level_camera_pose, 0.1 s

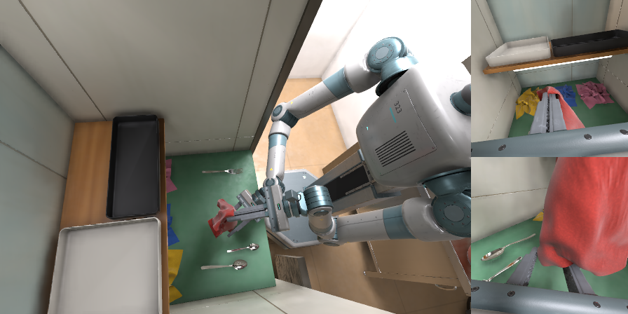R 74 974 113, -70 44 -57, -63 0 78, 52. L 71 720 115, -90 41 -13, -14 0 99, 2. Base. Camera 1850, 11 91 40, 99 -12 0
R519744278430544443437500578052 L518680279410541487486500599002 B500500500

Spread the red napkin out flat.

R519742277430544443437500578044 L518680279410541487486500599001
